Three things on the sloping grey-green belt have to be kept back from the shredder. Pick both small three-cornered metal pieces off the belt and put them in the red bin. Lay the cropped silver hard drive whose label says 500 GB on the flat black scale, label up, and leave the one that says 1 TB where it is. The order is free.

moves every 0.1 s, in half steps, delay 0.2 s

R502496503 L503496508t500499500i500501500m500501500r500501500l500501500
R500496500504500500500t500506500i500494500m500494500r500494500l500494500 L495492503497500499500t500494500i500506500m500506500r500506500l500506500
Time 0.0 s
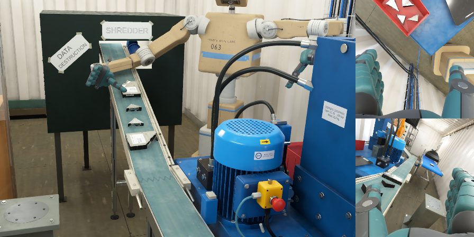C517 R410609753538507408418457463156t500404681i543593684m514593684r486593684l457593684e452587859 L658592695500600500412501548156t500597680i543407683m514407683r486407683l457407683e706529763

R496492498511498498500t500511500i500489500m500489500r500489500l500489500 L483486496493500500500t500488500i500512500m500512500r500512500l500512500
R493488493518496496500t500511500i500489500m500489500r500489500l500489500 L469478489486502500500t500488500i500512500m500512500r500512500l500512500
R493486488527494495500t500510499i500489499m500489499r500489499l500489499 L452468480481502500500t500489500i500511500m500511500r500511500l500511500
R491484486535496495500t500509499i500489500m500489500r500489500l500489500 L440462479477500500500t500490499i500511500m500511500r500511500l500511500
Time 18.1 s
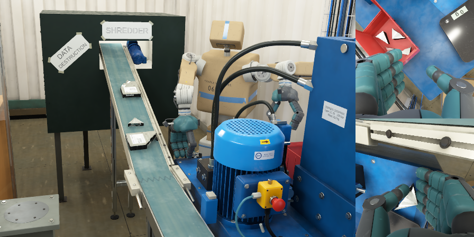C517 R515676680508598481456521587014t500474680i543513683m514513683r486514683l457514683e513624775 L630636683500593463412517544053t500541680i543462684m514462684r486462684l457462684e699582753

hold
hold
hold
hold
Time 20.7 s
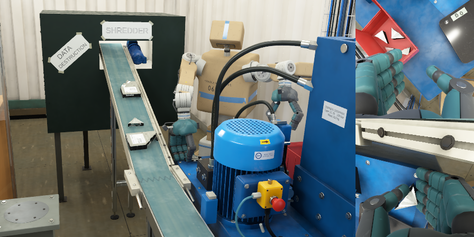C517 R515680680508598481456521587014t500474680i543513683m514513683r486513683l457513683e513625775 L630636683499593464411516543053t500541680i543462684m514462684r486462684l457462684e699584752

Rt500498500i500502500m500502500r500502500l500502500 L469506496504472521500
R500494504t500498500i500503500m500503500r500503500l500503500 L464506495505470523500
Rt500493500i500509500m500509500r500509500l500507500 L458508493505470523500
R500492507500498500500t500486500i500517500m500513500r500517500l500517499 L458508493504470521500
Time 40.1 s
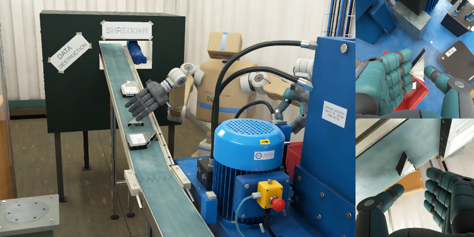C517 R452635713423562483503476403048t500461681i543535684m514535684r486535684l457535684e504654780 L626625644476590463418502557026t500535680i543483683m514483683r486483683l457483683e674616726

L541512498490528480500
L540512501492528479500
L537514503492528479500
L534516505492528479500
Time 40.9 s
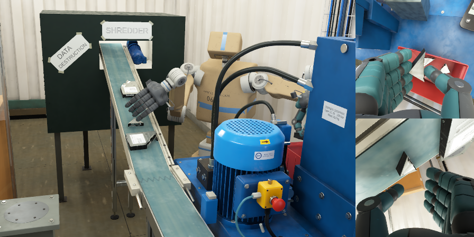C517 R452635713423562483503476403048t500461681i543535684m514535684r486535684l457535684e504654780 L644633642488590459456532584026t500535680i543483683m514483683r486483683l457483683e685614734

L522518509496530482500
L520518509497528483500
L514516510499522487500
L508510509498516489500
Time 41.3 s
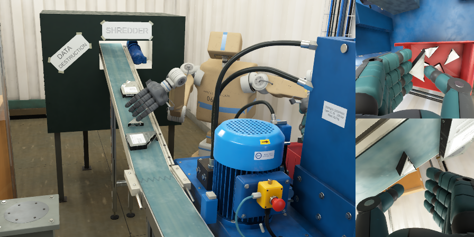C517 R452635713423562483503476403048t500461681i543535684m514535684r486535684l457535684e504654780 L649638643492590458482540590026t500535680i543483683m514483683r486483683l457483683e690611739

L507506507499512494500
L504502507500508496500
L504500507
hold
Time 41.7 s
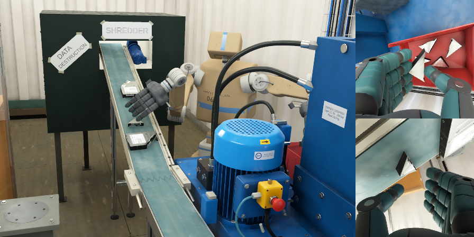C517 R451635713423562483503476403048t500461681i543535684m514535684r486535684l457535684e504654780 L651642643493590458498542591026t500535680i543483683m514483683r486483683l457483683e692610741

hold
hold
L500502504
L500514504
L502530503
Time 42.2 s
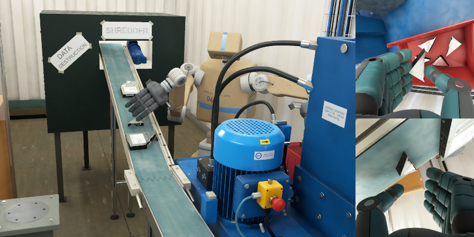C517 R452635713423562483503476403048t500461681i543535684m514535684r486535684l457535684e504654780 L652642643494591458500542591026t500535680i543483683m514483683r486483683l457483683e692611741

L502540503
L502546503
L502544503
L500540504
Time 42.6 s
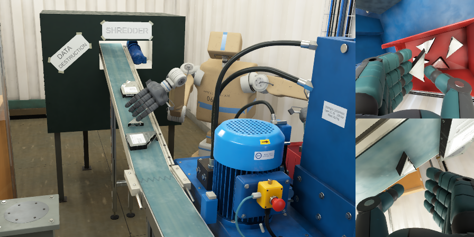C517 R452635713423562483503476403048t500461681i543535684m514535684r486535684l457535684e504654780 L652649643494591458500542591026t500535680i543483683m514483683r486483683l457483683e693613742

L500538504
L500538504
L501536506
L500526504
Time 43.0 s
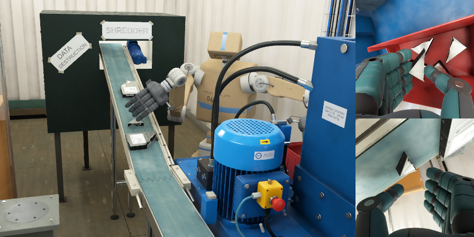C517 R452635713423562483503476403048t500461681i543535684m514535684r486535684l457535684e504654780 L652658643494591458500542591026t500535680i543483683m514483683r486483683l457483683e693618743

L502516503
hold
L500498504
hold
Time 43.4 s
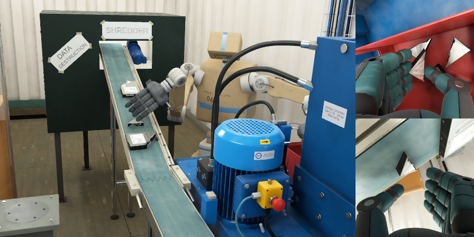C517 R452635713423562483503476403048t500461681i543535684m514535684r486535684l457535684e504654780 L652666643494591458500542591026t500535680i543483683m514483683r486483683l457483683e694622744

hold
Lt500492499i500504499m500504499r500504499l500504499
Lt500497500i500501500m500501500r500501500l500501500
Lt500501500i500499500m500499500r500499500l500499500
Lt500501500i500499500m500499500r500499500l500499500
Lt500502500i500498500m500498500r500498500l500498500
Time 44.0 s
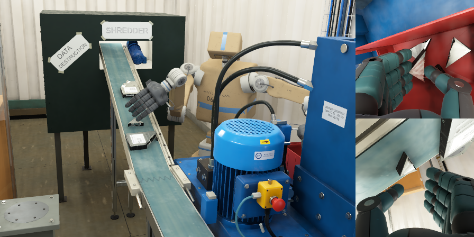C517 R451635713423562483503476403048t500461681i543535684m514535684r486535684l457535684e504654780 L652667643494591458500542591027t500536680i543483684m514483684r486483684l457483684e693622744

Lt500502500i500497500m500497500r500497500l500497500
Lt500506500i500492500m500492500r500492500l500492500
Lt500511500i500486500m500486500r500486500l500486500
Li500485500m500485500r500485500l500485500
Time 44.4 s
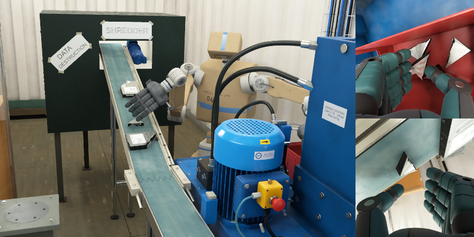C517 R452635713423562483503476403048t500461681i543535684m514535684r486535684l457535684e504654780 L652667643494591458500542591030t500537680i543482684m514482684r486482684l457482684e693622744

Li500487500m500487500r500487500l500487500
Lt500503500
hold
hold
